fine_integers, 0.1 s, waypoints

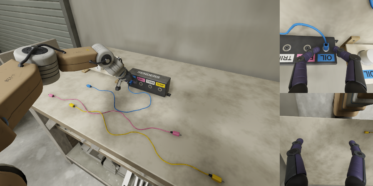R 338 -382 218, 0 0 -100, 0 100 0, 126, tips 0 -74 146, 0 74 147. L 651 404 63, 66 9 -74, -14 99 0, 36, tips 0 26 146, 0 -26 147. Base. Head 28 38. Camera 96 40 495, 69 37 -62, 47 -88 0
33820,-38223,21751,-3,-31406,1,12610,0,-7441,14611,0,7366,14673,65095,40430,6261,-1668,24015,587,3565,0,2623,14611,0,-2602,14691,0,0,0,4926,6641

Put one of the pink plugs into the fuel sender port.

33744,-38194,21788,5,-31406,35,12610,0,-7436,14613,0,7360,14675,62452,39012,8261,-669,24063,213,3485,0,2619,14616,0,-2522,14640,-7,21,-1,4926,6641
